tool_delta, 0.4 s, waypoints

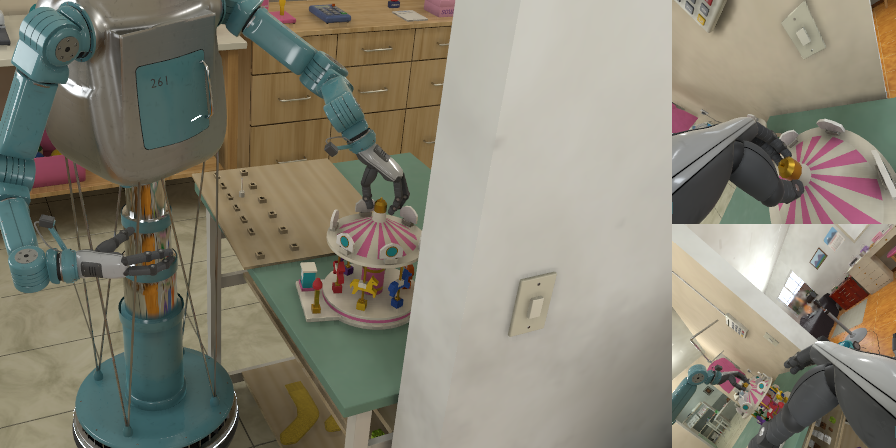R -308 841 1348, 66 -6 75, 76 2 -66, 96, tips 15 -12 123, 21 106 124, 4 106 125. L 158 837 1554, 0 100 0, -96 0 27, 33, tips 16 -23 124, 21 -71 126, 4 -71 126. Base. Camera 1084, 4 50 87, 100 -7 0

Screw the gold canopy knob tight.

R500500500t499500500i501501500m500500500 L500500500500500500486t499494500i500510499m500510499 B500500500
